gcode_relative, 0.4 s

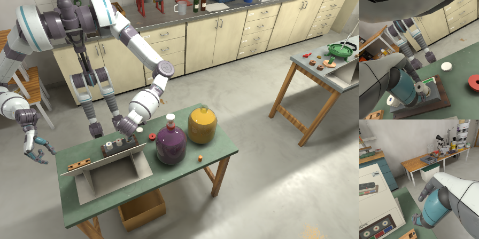R 543 -345 164, 46 47 -75, 72 -70 0, 24, tips 21 27 153, 22 89 155, 8 54 93. L 541 85 103, -2 0 -100, 99 16 -2, 15, tips 22 -33 153, 23 -81 155, 9 -56 79. Base. Camera 1442 -16 1185, -60 31 -74, 45 89 1

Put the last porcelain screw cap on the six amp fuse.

T1 G91 G1 X0.0 Y0.0 Z0.0 A0.0 B0.0 C0.0 S24.3
T2 G91 G1 X-0.7 Y0.4 Z1.0 A0.1 B-0.8 C1.0 S17.4
T2 M100 (thumb) -0.7 16.9 4.1
T2 M100 (index) -3.0 -18.2 4.2
